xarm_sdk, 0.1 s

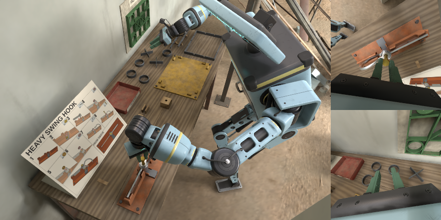R 514 -440 168, 81 -7 -58, -8 -100 0, 30. L 628 285 136, -1 0 -100, 94 33 -1, 18. Base. Camera 604 755 1001, -9 -63 -77, -99 14 1
right.set_servo_cartesian([513.6, -440.4, 168.3, -180.0, -54.6, -4.7])
right.set_gripper_position(230)
left.set_servo_cartesian([627.7, 284.7, 135.7, -179.6, -0.1, 109.3])
left.set_gripper_position(140)
base.move(0.0, 0.0, 0.0)

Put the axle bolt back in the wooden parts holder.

right.set_servo_cartesian([513.7, -440.4, 168.2, -180.0, -54.6, -4.7])
left.set_servo_cartesian([627.9, 285.4, 153.7, -179.6, -0.1, 109.3])
left.set_gripper_position(1)
base.move(0.0, 0.1, 0.0)
